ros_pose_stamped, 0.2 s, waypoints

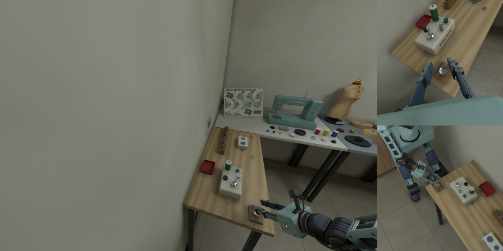R 431 -23 86, 53 50 -69, 69 -73 0, 45. Camera 5 164 704, 81 28 -52, 32 -95 0
pose: {position: {x: 0.4308, y: -0.0230, z: 0.0859}, orientation: {x: -0.853, y: -0.339, z: -0.367, w: 0.148}}
gripper: {position: 0.0452}

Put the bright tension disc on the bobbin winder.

pose: {position: {x: 0.4302, y: -0.0227, z: 0.0812}, orientation: {x: -0.853, y: -0.338, z: -0.369, w: 0.146}}
